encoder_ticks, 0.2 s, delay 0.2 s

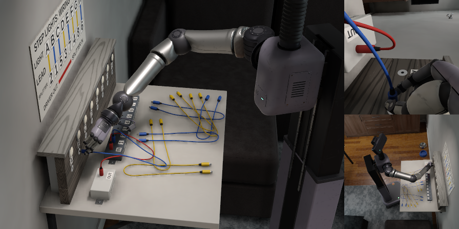R joints 80 43 71 75 -36 -1 -99, 659 -127 105, 65 -5 -76, 35 91 23, 3, tips 13 27 104, 14 49 106, 6 37 56, -9 35 49. Torso joints 831. Base. Camera 782 1289 1213, -23 -79 -57, -96 27 2
2955,2537,2852,2903,1638,2035,924,3,13,27,104,14,49,106,6,37,56,-9,35,49,831,0,0,2048

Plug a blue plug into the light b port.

2938,2531,2878,2879,1634,2017,915,0,14,48,96,17,28,97,6,37,54,-9,36,48,831,0,0,2048
